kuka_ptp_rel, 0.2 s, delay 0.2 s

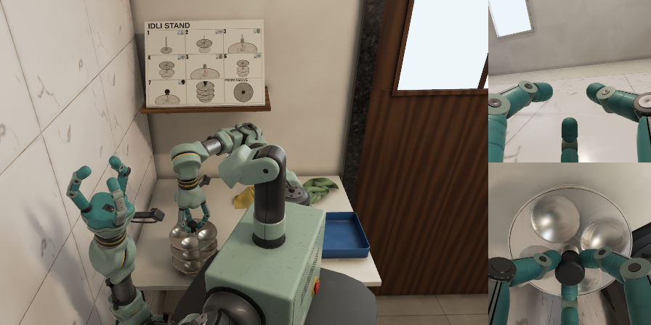R joints 95 54 -79 134 -120 122 76, 355 -232 169, 0 0 -100, -79 61 0, 22, tips 0 -18 145, 16 9 145, -18 10 145. L joints 45 -15 -10 138 -5 13 68, 262 162 610, -26 14 96, 4 -99 15, 40, tips 0 28 146, 24 -14 147, -24 -14 146. Torso joints 309. Base. Camera -175 584 959, 34 -79 -51, -92 -39 -2

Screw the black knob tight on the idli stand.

R: PTP_REL {A1 0.54, A2 -0.30, A3 -0.18, A4 -0.23, A5 0.16, A6 0.57, A7 -0.40}
R: GRIP(26.8)
R: SET_thumb({thumb_x 0.0, thumb_y -6.6, thumb_z 2.3})
R: SET_index({index_x 7.7, index_y 3.0, index_z 2.3})
R: SET_middle({middle_x -7.3, middle_y 5.6, middle_z 2.3})
L: GRIP(40.3)
